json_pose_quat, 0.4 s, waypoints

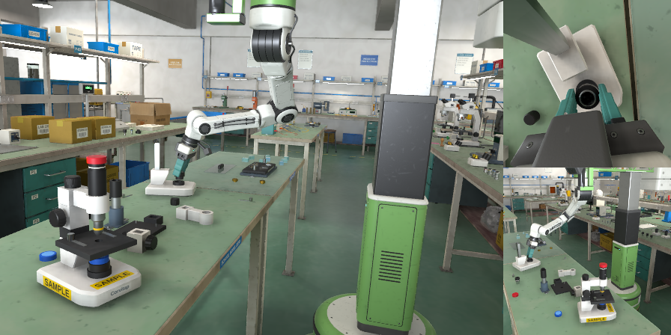R 723 -184 86, 34 1 -94, 4 -100 0, 40. Base. Camera 41 1289 422, 25 -95 -19, -96 -26 5
{"arm": {"position": [0.723, -0.184, 0.086], "rotation": [0.002, -0.985, -0.018, -0.171], "gripper": 0.040}, "base": [0.000, 0.000, 0.000]}

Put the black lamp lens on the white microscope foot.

{"arm": {"position": [0.724, -0.184, 0.084], "rotation": [0.003, -0.985, -0.017, -0.174], "gripper": 0.036}}
